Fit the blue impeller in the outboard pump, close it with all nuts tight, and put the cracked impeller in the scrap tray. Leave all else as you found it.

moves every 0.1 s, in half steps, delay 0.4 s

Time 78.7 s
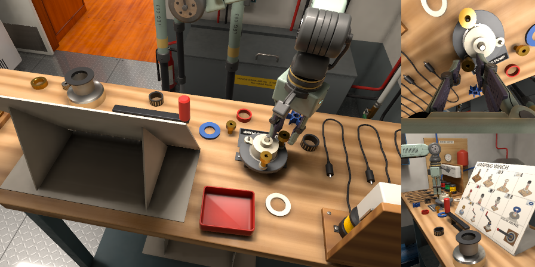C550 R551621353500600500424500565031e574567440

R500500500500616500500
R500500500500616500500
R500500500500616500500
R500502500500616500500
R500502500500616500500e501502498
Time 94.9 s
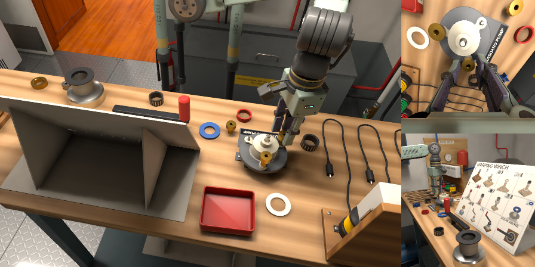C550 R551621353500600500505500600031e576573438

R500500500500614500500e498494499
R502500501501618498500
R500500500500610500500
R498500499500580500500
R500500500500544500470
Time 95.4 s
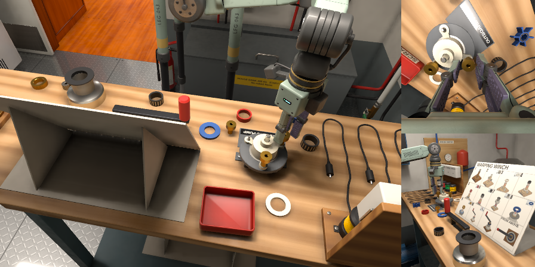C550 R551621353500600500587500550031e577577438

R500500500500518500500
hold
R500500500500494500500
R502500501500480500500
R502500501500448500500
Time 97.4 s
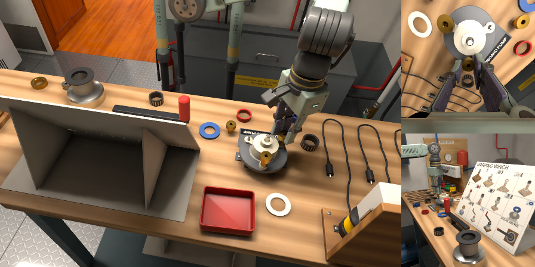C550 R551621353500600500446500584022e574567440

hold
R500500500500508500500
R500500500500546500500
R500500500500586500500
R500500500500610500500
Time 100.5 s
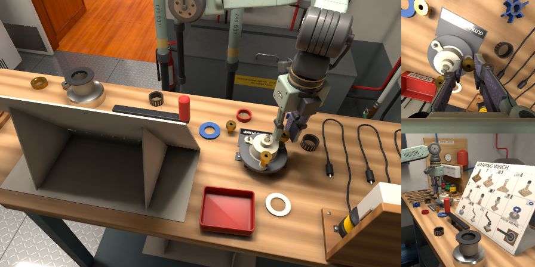C550 R551621353500600500591500542022e577577437

R502498501500390500500
R502498501500388500500e489464507
R502498501500390500500
R501498503500392500500e497490501
R501498503500396500500
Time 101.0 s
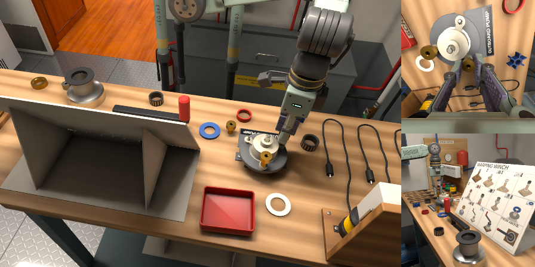C550 R551621353499600500519500598022e576571439

R501498503502414501500e498496499
R501498503502438501510
R499498502500466500508
hold
hold
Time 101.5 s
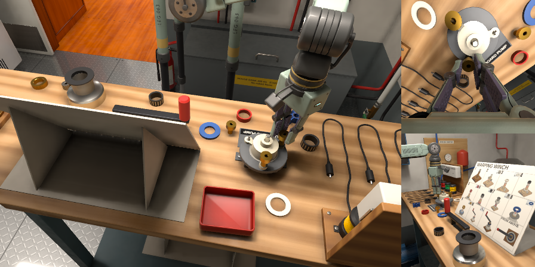C550 R551621353499600499439500580022e575567440

R500502500502508501500
R500500500502546501500
R500500500500588500500
R501500498500610500500
R500500500501614498500
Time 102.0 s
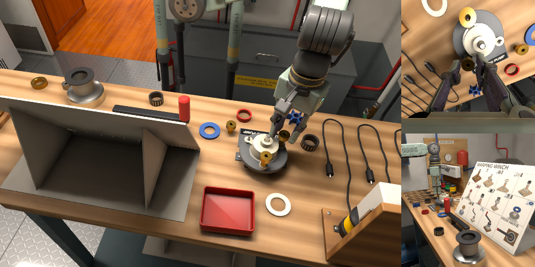C550 R551620353499600500425500566031e574566440

R500500500500614500500
R500500500500614500500
R501500498500614500500
R498500499500616500500
R498500499500616500500e502512494
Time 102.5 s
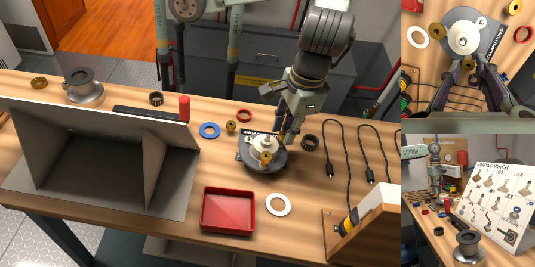C550 R551620353500600501504499600031e576573438

R500500500500614500500e499490504
R500500500500614500500
R502500501500610500500
R500500500500578500500
R500500500500544500470
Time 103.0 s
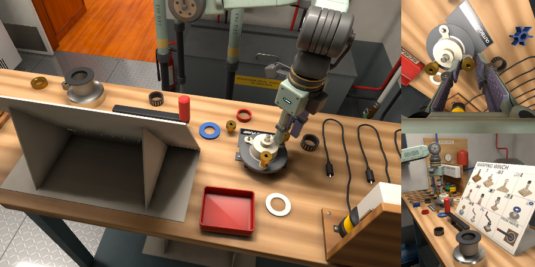C550 R551620353500600501582500558031e577578437

R500500500500518500500
R500500500
R500500500500494500500
R502500501500482500500
R502500501500448500500
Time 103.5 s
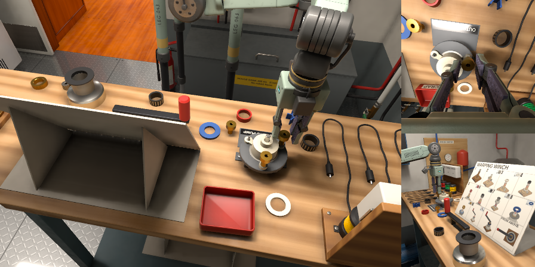C550 R551620353500600501600500492024e577579436

R502500501500414500500
R502500501501394498500e494472506
R500500500501390498500
R502500501500392500500
R502500501500392500500
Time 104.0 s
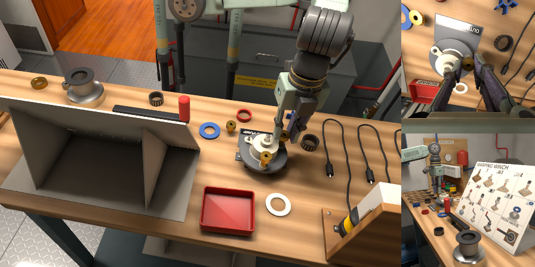C550 R551620353500600500599500515023e577578437

R500500500500392500500
R500500500500390500500
R500500500500390500500
R500500500500392500500e495482503
R500500500502390501500e497494501
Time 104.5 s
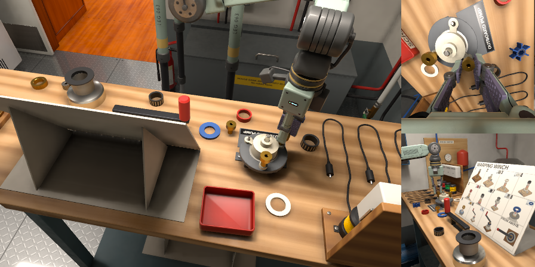C550 R551620353499600500546500589022e576572439

R500500500500396500500
R500500500500414500500e497494501
R500500500500438500510e505512497
R500500500500468500508
hold
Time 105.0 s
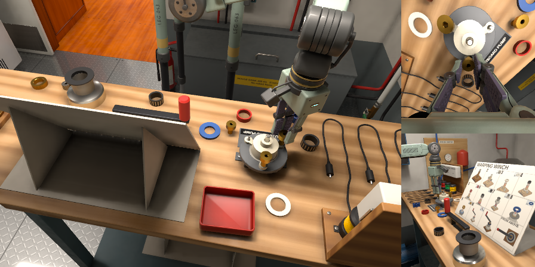C550 R551620353499600500454500589022e574567440

hold
R500500500500508500500
R500500500500544500500
R500500500500586500500
R500500500500612500500
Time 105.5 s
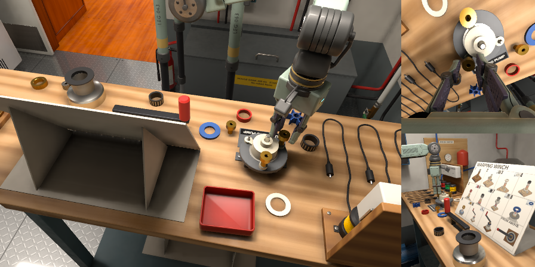C550 R551620353500600500424500565031e575568440

R500500500500614500500
R500500500500614500500
R500500500500614500500
R500500500501614498500
R498500499500616500500e499498497
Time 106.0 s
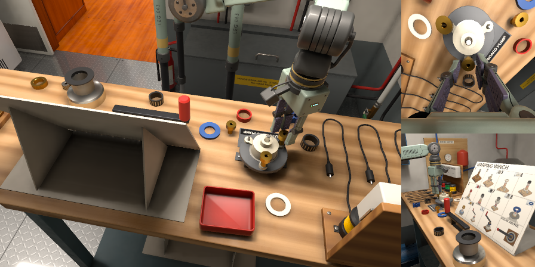C550 R551620353500600500484500599031e576574438

R498500499500618500500
R500500500500614500500
R500502500500614500500
R500500500501610498500
R500500500501580498500
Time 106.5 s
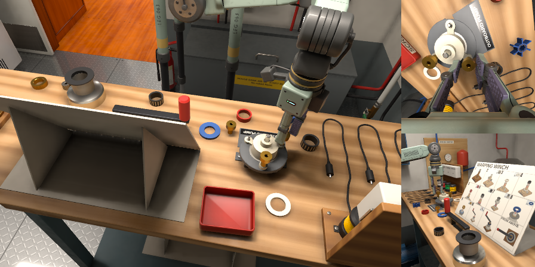C550 R551620353500600500575500566031e577577437

R500500500500546500500
R500500500500518500500
R502500501500506500500
hold
R500500500
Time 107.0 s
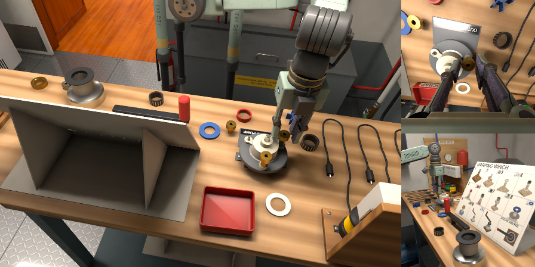C550 R551620353501600500600499496031e577581436

R500500500500500500470
R500500500500498500500
hold
R500500500500492500500
R500500500500482500500
R501500498500448500500
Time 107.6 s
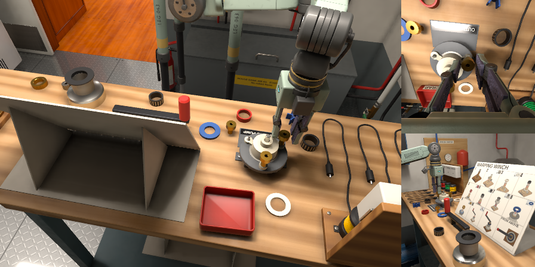C550 R551620353500600500600500491028e578581436

R501500498500416500500e496478505
R503500499500394500500
R502500501500392500500
R500498500500392500500
R500498500500392500500
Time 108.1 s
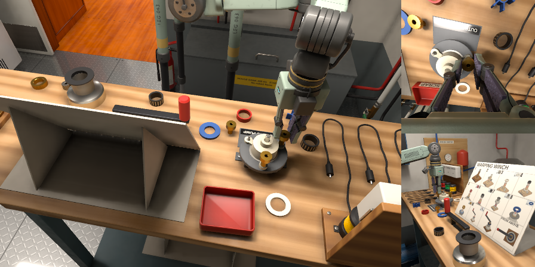C550 R551620353500600501599500516022e577579436

R500498500500390500500
R500496500500394500500
R500496500500392500500
R500498500500394500500
R500498500500392500500
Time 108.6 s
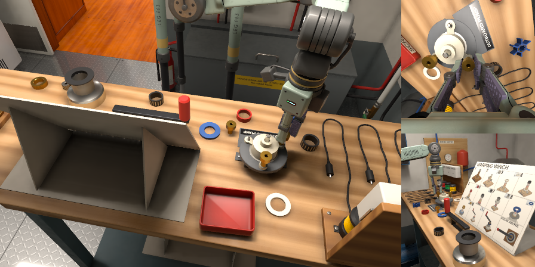C550 R551620353500600500545500589022e576573438

R500498500500394500500e494480504
R500498500500412500500e499498502
R500498500500440500500
R500498500500468500500
R500498500500488500500
